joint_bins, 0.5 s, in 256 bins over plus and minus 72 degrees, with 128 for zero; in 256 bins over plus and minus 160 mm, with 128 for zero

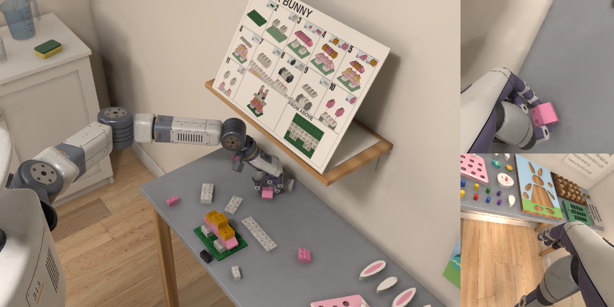R joints 68 62 -42 135 -112 102 -120, 444 -238 1027, 0 0 -100, 100 0 0, 96, tips 15 -12 123, 21 106 124, 4 106 125, -13 107 122, -28 104 102. L joints 55 65 -57 76 78 -49 -2, 626 478 822, 0 0 -100, -99 15 0, 15, tips 15 -24 124, 15 -64 125, 6 -44 71, -10 -40 63, -21 -39 57. Torso joints 622. Base. Camera 449 -612 1944, 4 75 -66, 100 -6 0

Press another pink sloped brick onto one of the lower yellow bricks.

128 128 128 128 128 128 128 255 128 128 128 128 128 128 128 128 128 128 128 128 128 128 128 128 142 129 176 95 107 199 2 128 128 128 128 128 128 128 128 125 128 127 125 128 127 125 128 128 128 128
